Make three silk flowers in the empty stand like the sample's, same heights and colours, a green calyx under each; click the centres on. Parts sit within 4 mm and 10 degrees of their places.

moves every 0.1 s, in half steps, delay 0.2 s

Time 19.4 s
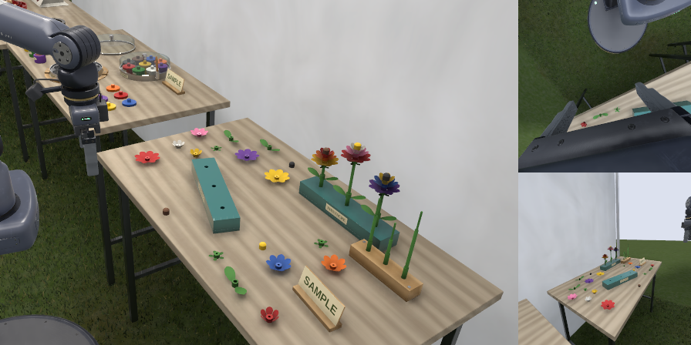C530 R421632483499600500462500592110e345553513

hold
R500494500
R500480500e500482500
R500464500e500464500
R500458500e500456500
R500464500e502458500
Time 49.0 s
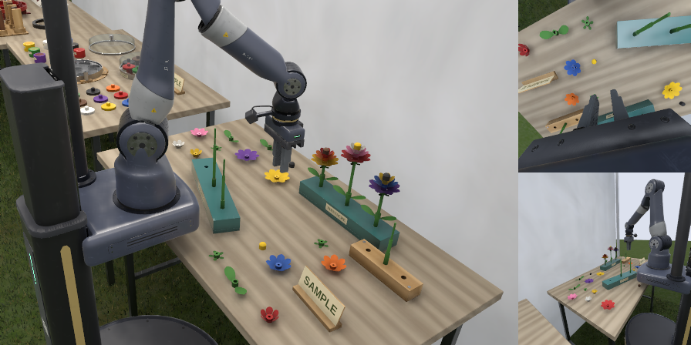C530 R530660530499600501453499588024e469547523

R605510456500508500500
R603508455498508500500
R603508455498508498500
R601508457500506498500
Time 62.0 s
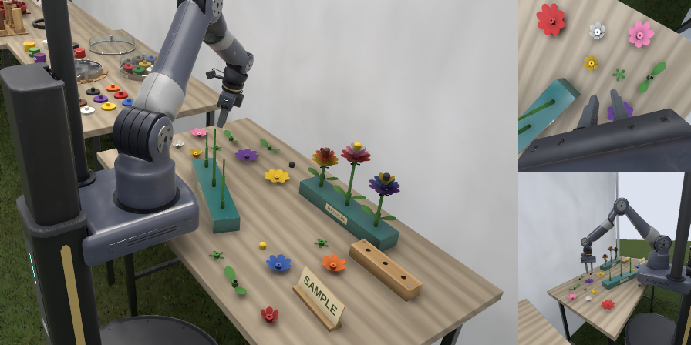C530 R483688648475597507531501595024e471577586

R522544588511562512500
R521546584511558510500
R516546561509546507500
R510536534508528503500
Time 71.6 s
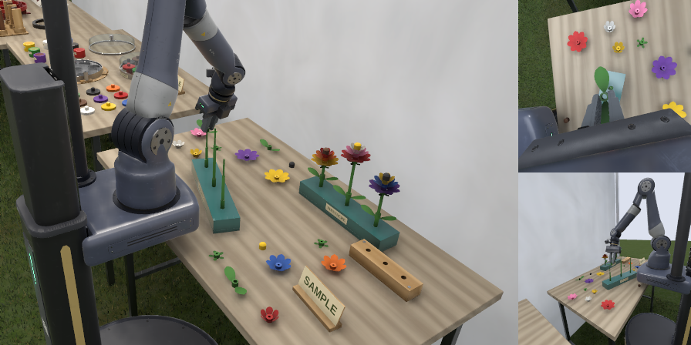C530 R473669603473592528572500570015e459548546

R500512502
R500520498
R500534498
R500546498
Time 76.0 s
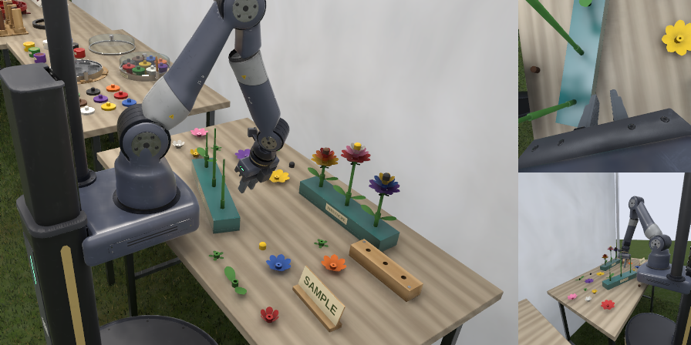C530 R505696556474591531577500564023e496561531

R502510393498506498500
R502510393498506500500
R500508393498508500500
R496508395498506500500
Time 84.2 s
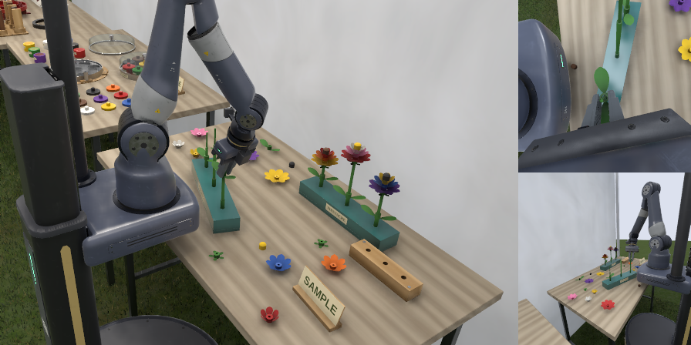C530 R488677550472592529572500569015e469547526

hold
hold
R500524498
R500548498
R500564500
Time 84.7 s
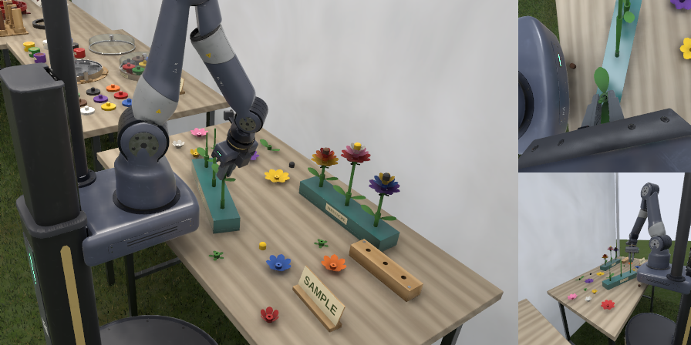C530 R488678550472592529572500569015e472548527

R500564500
R500552498
R500536498
R500520498
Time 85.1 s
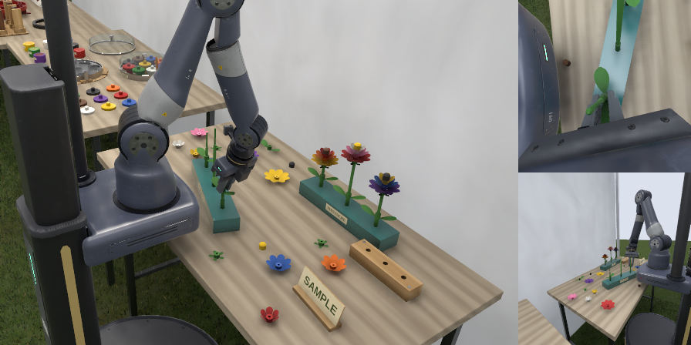C530 R488692550472591529572500569015e489556530

R500510500500500500510
R500502500500500500508
hold
hold
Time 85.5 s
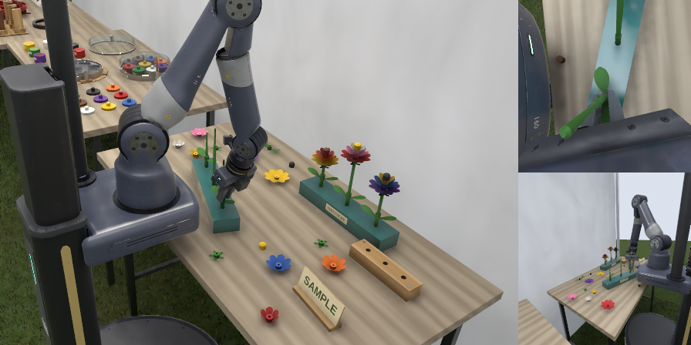C530 R489696550472591529572500569024e492559531

hold
hold
hold
hold
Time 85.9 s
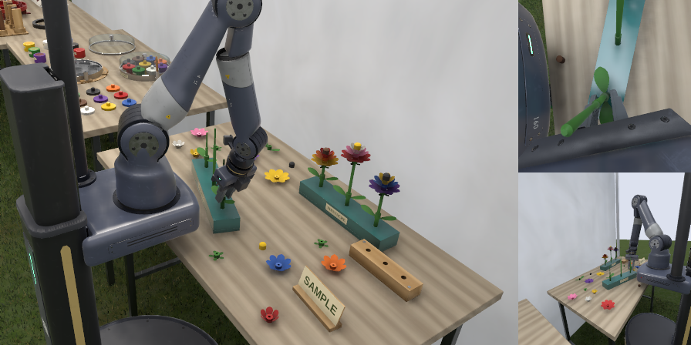C530 R489696550472591529572500569023e492558531

R498500500
hold
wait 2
R505476491
R514452486
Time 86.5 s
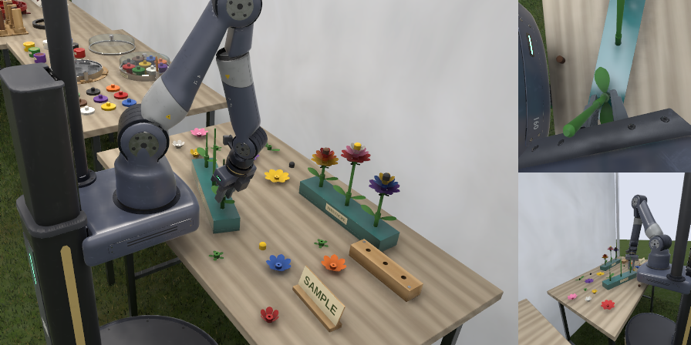C530 R488696550472591529572500569023e492558531

R523450491
R534462505
R548482533
R554502560
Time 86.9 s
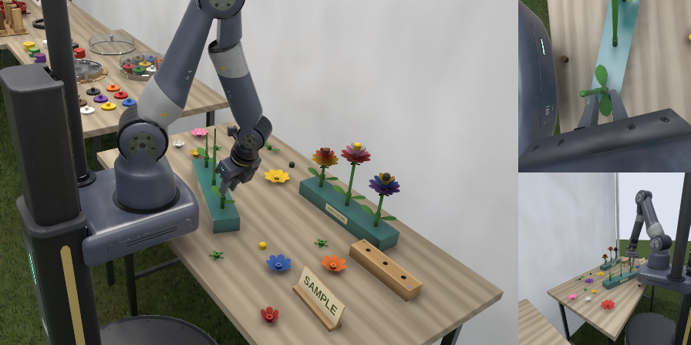C530 R493687549472592529572500569023e483553528

R556516580
R550522592
R544522595
R539520598502500498500
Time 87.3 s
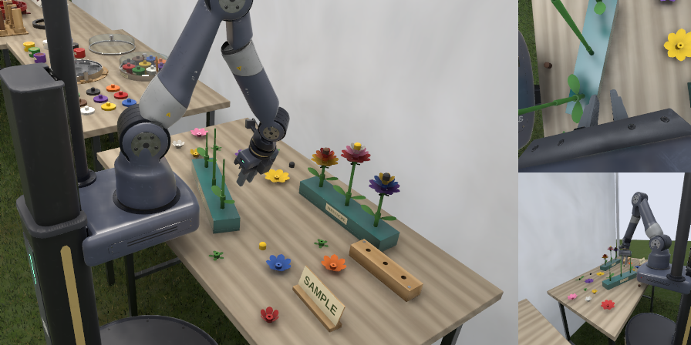C530 R505689564471592528572501569023e489558537

R535518600
R530518603
R528516605
R524514604502498498500
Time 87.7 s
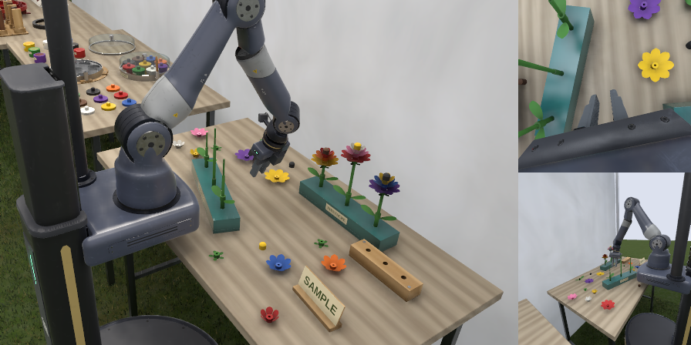C530 R514693586472592528572501570023e494565550

R522514606
R518512603
R516510605
R514508607
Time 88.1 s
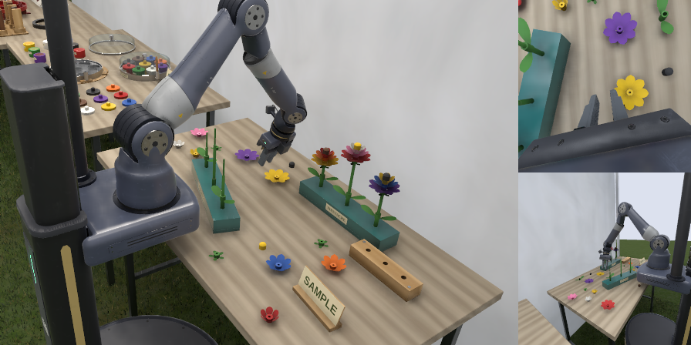C530 R519697608472592528571500570023e496573562

R512508607502498500500
R510508604
R508508604
R506508606
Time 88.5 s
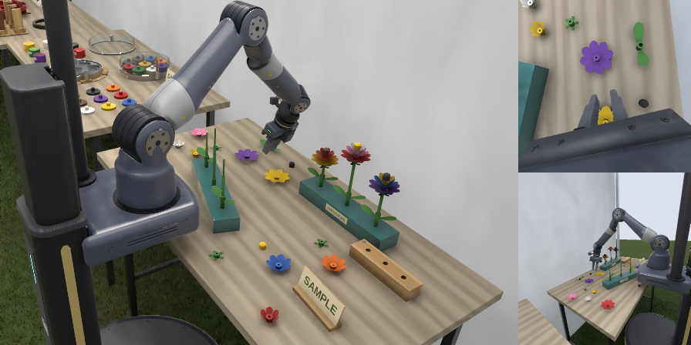C530 R523699631471592528570500571023e497584574

R504510605
R503512595
R502516573
R500518546
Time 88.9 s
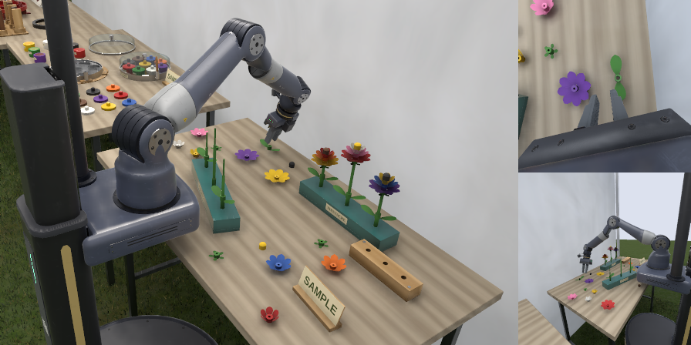C530 R525702654472592528570500571023e496598585

R499512522
hold
hold
hold
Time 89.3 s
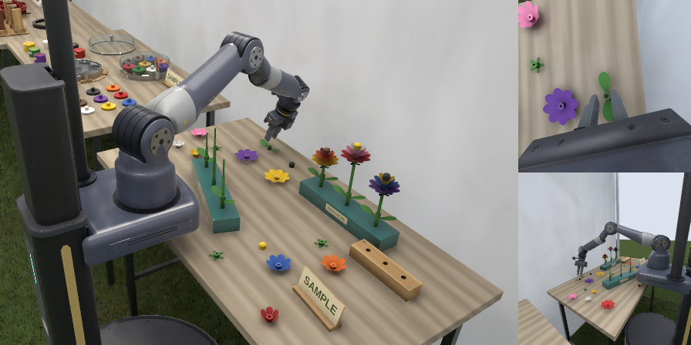C530 R525704661472592528570500571023e496605589

hold
hold
R501496496
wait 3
R500516498
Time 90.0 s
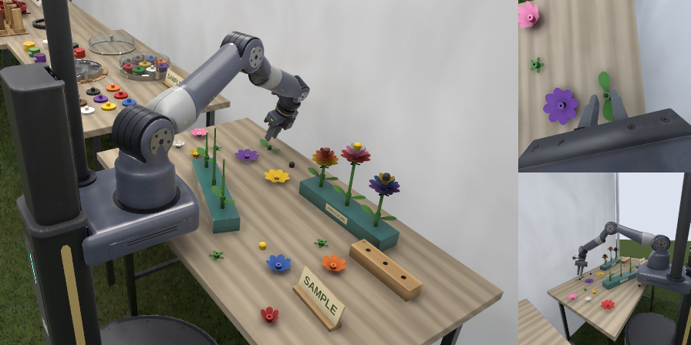C530 R525704661472592528570500571023e496604588

R500532498
R500538498500498500500
R500530498
R501522496500500500500
R500512498
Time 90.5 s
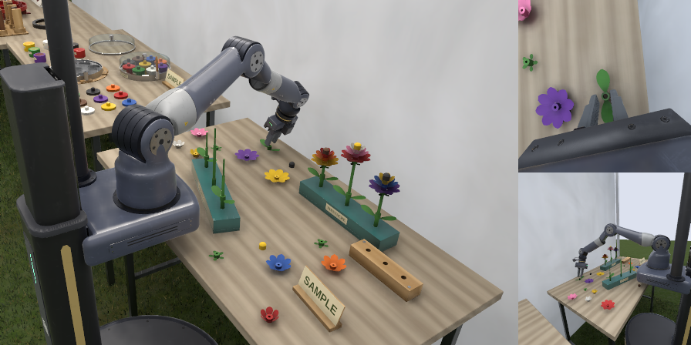C530 R525711661472592528570500572023e497610590

R500506498
hold
hold
R500498498500500500496
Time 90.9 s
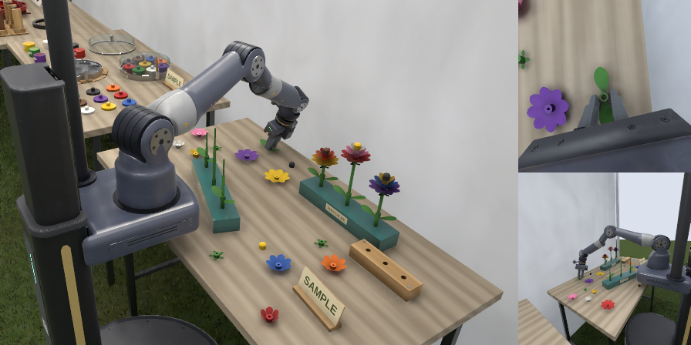C530 R525714660472592528570500571023e497612590

hold
R500498498500500500496
hold
R498498498500500500496
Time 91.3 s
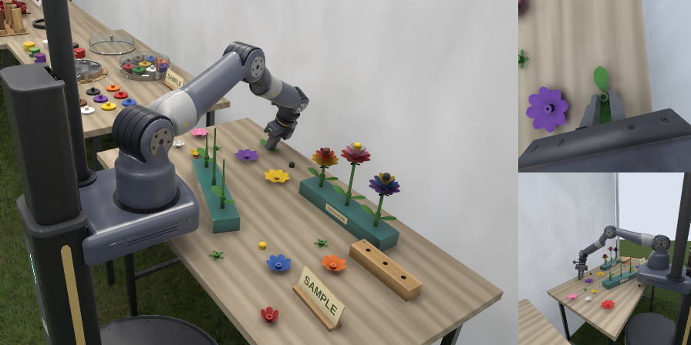C530 R525714661472592528570500571016e497612590

hold
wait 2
R499474494
R498448488
R491430464
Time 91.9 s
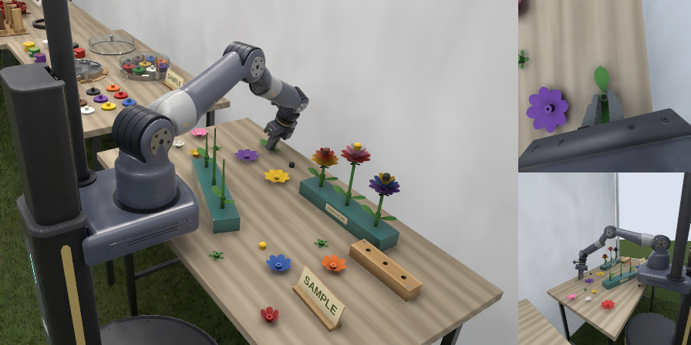C530 R525712660472592528570500571015e497610590

R482428439
R474432424
R469438415
R468440411
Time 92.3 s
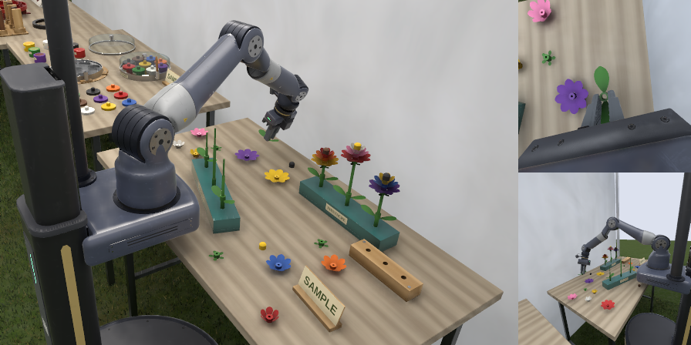C530 R522698650472592528570500571015e494591583

R467442413500502500500
R465444413
R466444411
R464444410
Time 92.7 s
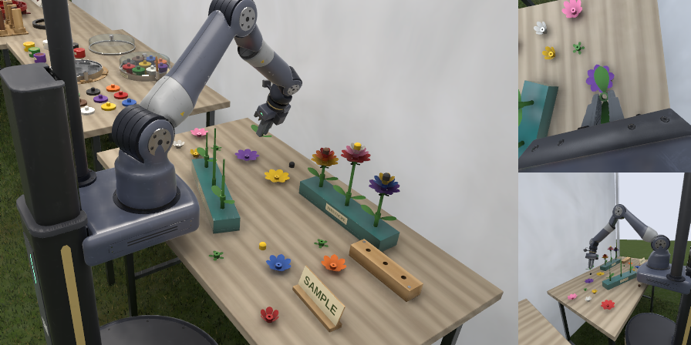C530 R514685631472592529571499570015e488572570

R463444412498500502500
R463444414
R461446414
R461446414500500500500
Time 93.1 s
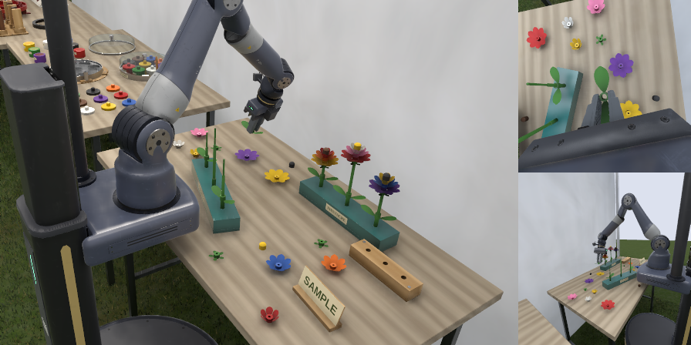C530 R505673613472592529571500570015e479558556

R459444414
R459444416
R459446416
R457446413
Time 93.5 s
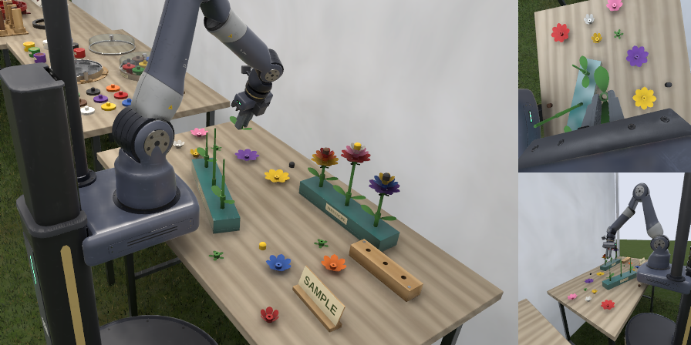C530 R496661595472592529571499570015e465548540

R457448415
R458456420498502500500
R462468424
R471490444
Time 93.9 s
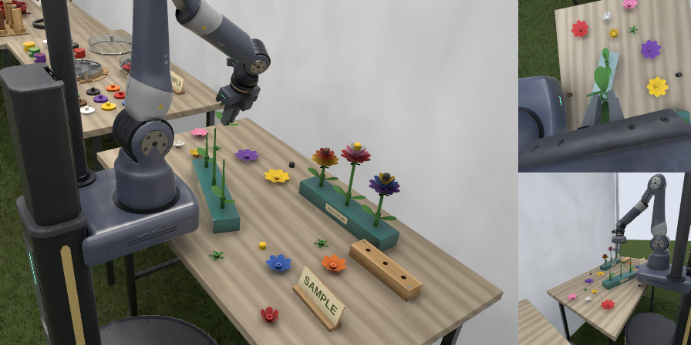C530 R486651578473592529572499570015e447543524

R481510463
R492512485
R499504496
hold
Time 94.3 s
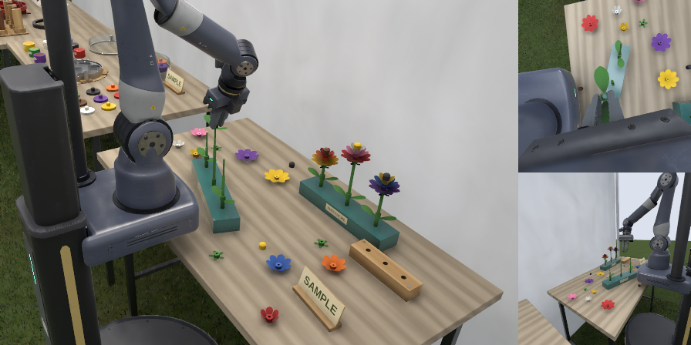C530 R481651569473592529572500569015e440543520

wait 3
R502502500
hold
R502500500
hold
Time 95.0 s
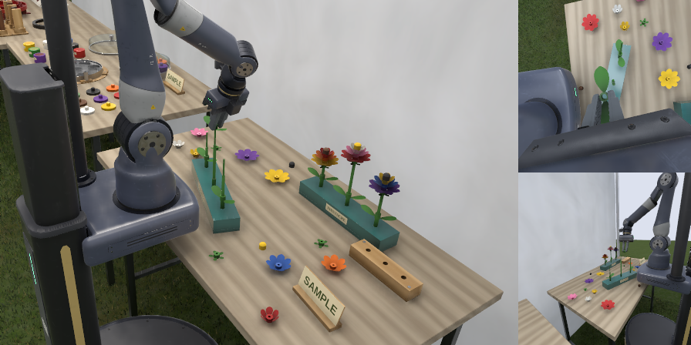C530 R481651569473592528572500569015e441543520

hold
R498500516
R496502530
R497504536
R498506532
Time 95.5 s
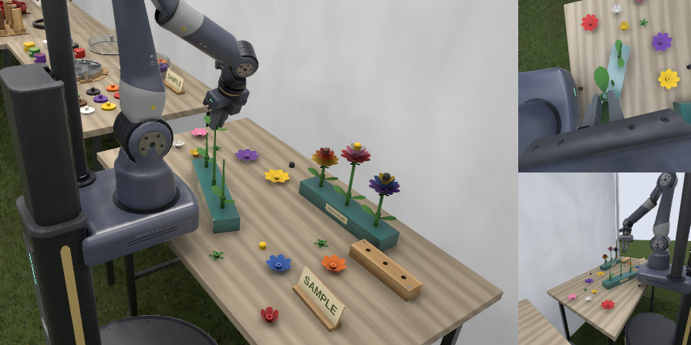C530 R481651572473592528572500569015e442543521

R499506520
R499506508
R500512502
R500522500
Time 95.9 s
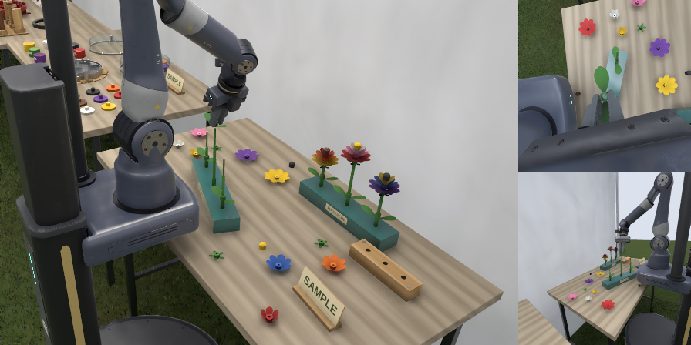C530 R481653577473592528572500569015e445543523

R500536498
R500546498
R500548498
R500544498
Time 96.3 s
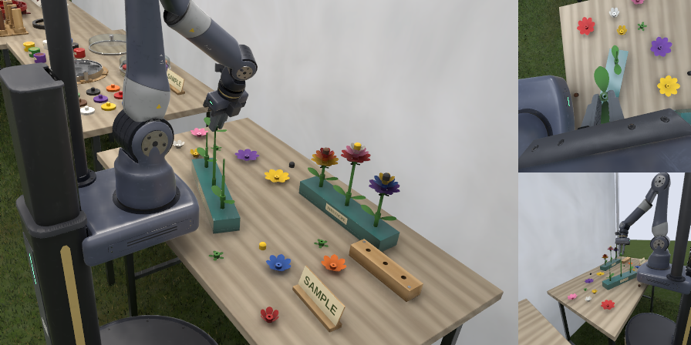C530 R481659578473592529572500569015e451544527

R500534498
R500524498
R500514498
hold
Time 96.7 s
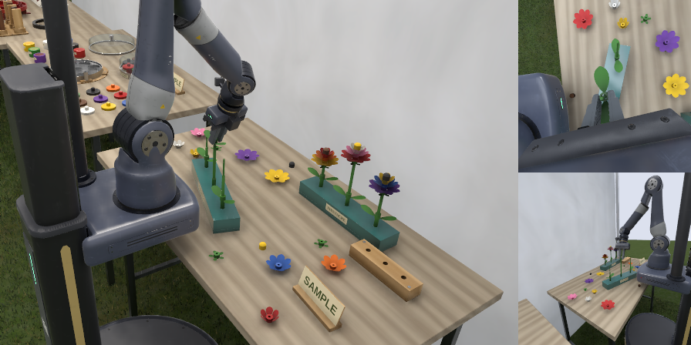C530 R481667577473592529572500569015e457545532

R500500500
hold
R500502500
R500520498
R500540498
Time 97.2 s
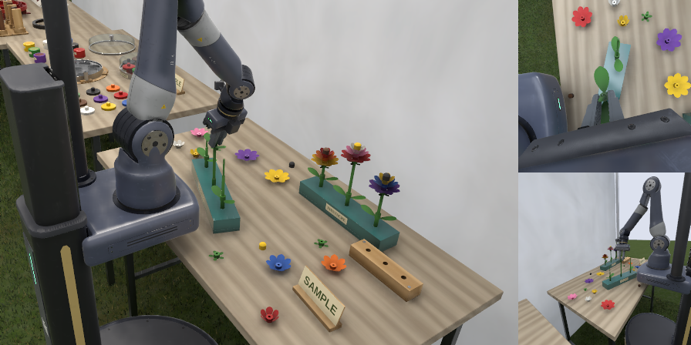C530 R481669578473592529572500569015e458545533

R502560498
R502572498
R500574498
R500566498
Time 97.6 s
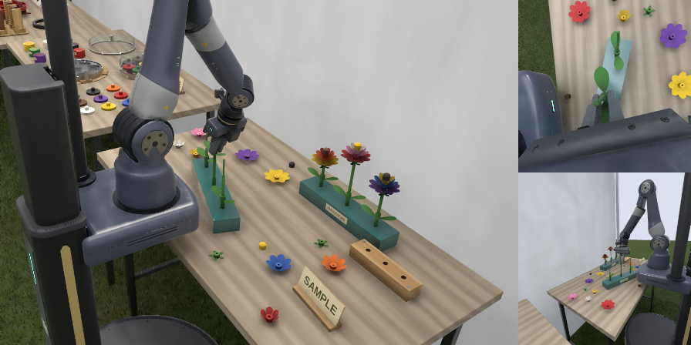C530 R481679578472592529572500569015e470550541

R500554498
R500538498
R500524498
R500512500
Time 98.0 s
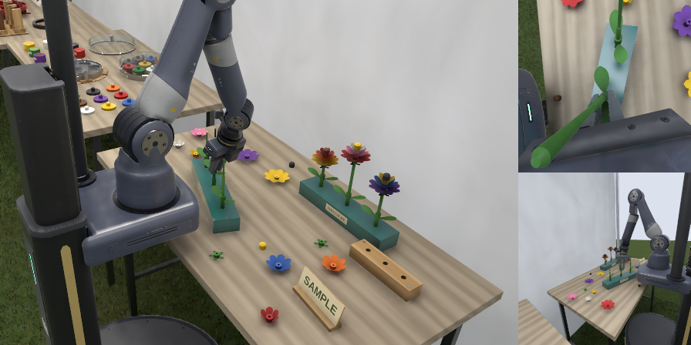C530 R481692578472592529572500569015e481557550

R500506500
R500502498500500500510
R500500498500500500508
hold
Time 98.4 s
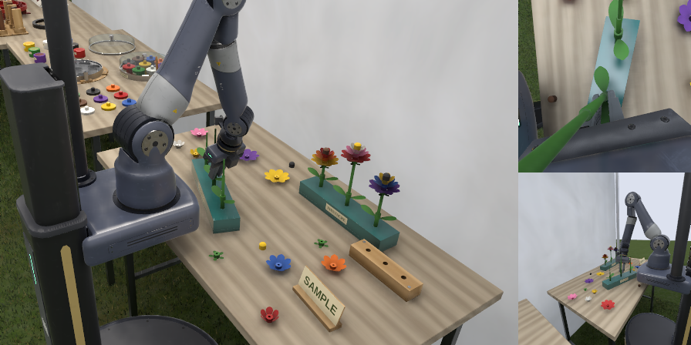C530 R481695578473592529572500569015e483558551

hold
hold
hold
hold
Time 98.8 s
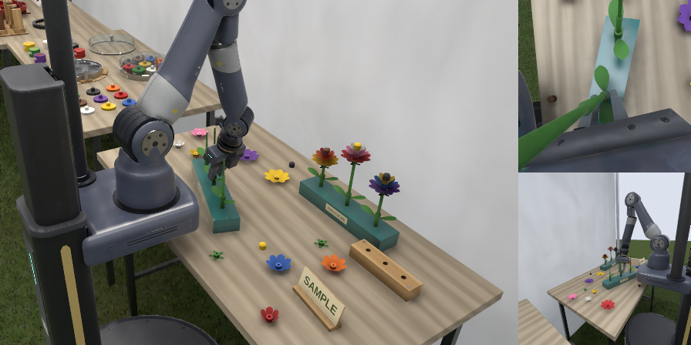C530 R481695578473592529572500569023e483558551

hold
R498500498
hold
hold
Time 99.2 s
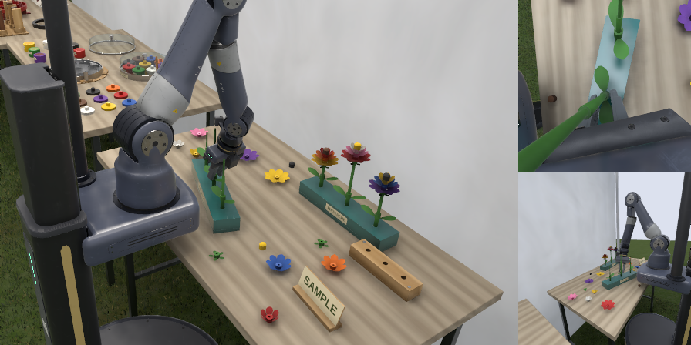C530 R481695578473592529572500569023e483558551

hold
R507474493
R516450486
R525448491
